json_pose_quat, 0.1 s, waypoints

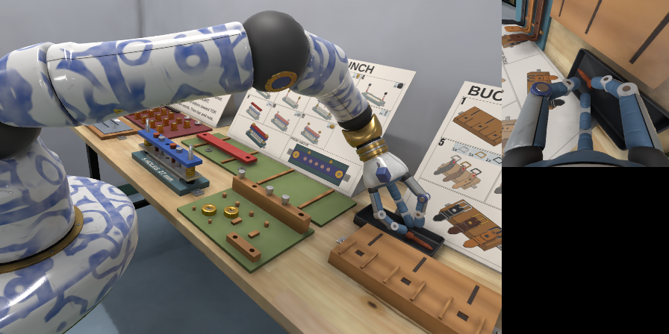R 643 -325 40, 0 -70 -71, 6 71 -70, 22, tips 0 -17 145, 16 10 146, -18 10 147. Base. Camera 29 -448 386, 66 61 -44, 72 -69 10
{"arm": {"position": [0.643, -0.325, 0.040], "rotation": [0.011, 0.026, 0.925, -0.379], "gripper": 0.022, "thumb": [0.000, -0.017, 0.145], "index": [0.016, 0.010, 0.146], "middle": [-0.018, 0.010, 0.147]}, "base": [0.000, 0.000, 0.000]}

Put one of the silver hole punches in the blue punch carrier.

{"arm": {"position": [0.643, -0.323, 0.046], "gripper": 0.023, "thumb": [0.000, -0.020, 0.147], "index": [0.017, 0.010, 0.146]}, "base": [-0.001, 0.000, 0.000]}
